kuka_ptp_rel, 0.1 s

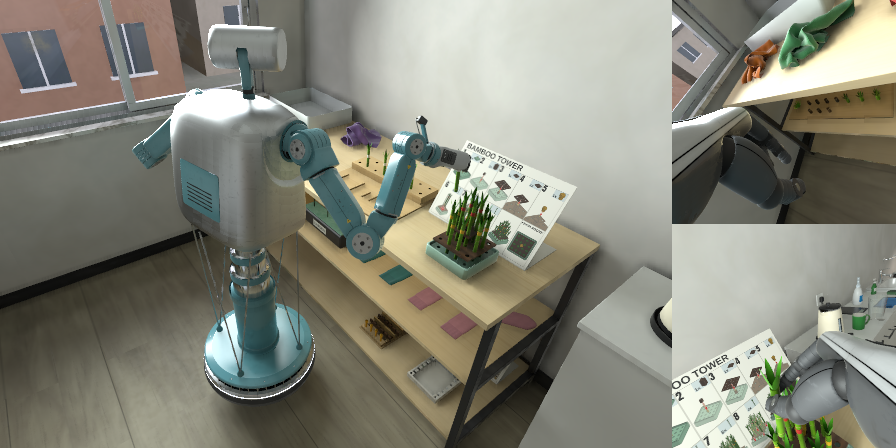R joints -3 43 65 135 43 -94 80, 361 -564 332, 78 12 -61, 18 -98 3, 0, tips 15 36 125, 17 57 126, 7 45 63. L joints -29 39 36 129 29 -75 38, 325 500 58, 0 0 -100, -82 -57 0, 12, tips 15 -27 124, 15 -67 125, 6 -43 74. Torso joints 295. Base. Camera -726 -954 879, 65 50 -57, 62 -78 2

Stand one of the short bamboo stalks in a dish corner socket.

R: PTP_REL {A1 -0.96, A2 -2.02, A3 3.87, A4 -1.16, A5 1.53, A6 -0.03, A7 -3.88}
R: GRIP(0.0)
L: GRIP(12.7)
